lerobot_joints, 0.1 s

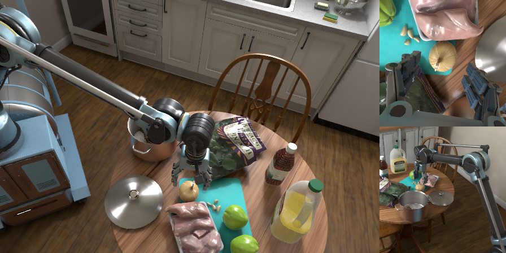R joints -47 41 109 -1 89 80, 835 616 104, 1 0 -100, -54 -84 -1, 89. Camera 1212 343 888, -57 36 -74, 45 89 9
{"j1.pos": -47.1, "j2.pos": 40.6, "j3.pos": 109.0, "j4.pos": -1.1, "j5.pos": 88.9, "j6.pos": 79.8, "grip.pos": 74}

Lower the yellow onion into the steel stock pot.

{"j1.pos": -46.9, "j2.pos": 42.4, "j3.pos": 112.3, "j4.pos": -0.5, "j5.pos": 89.5, "j6.pos": 78.1, "grip.pos": 74}
